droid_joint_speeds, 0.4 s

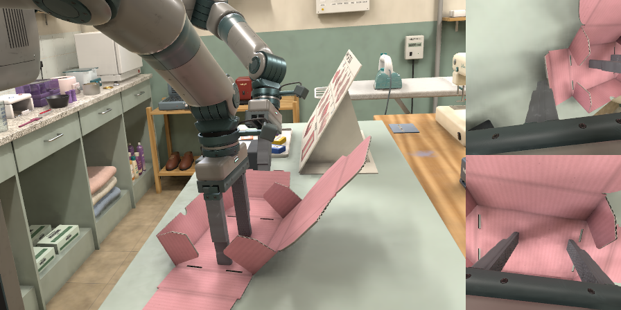R joints 88 14 -124 99 -103 57 -85, 556 -43 15, 7 -1 -100, -9 -100 0, 99. L joints 77 50 -106 100 99 -44 36, 565 198 44, 1 -48 -88, -8 -88 48, 0. Torso joints 839. Base. Camera 762 -778 406, -25 92 -29, 97 24 -7

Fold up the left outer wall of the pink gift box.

[0.00, 0.00, 0.00, 0.00, 0.00, 0.00, 0.00, 0.22, -0.07, -0.05, -0.01, -0.04, 0.07, 0.12, -0.06, 1.00, 0.000, 0.000, 0.000, 0.000]
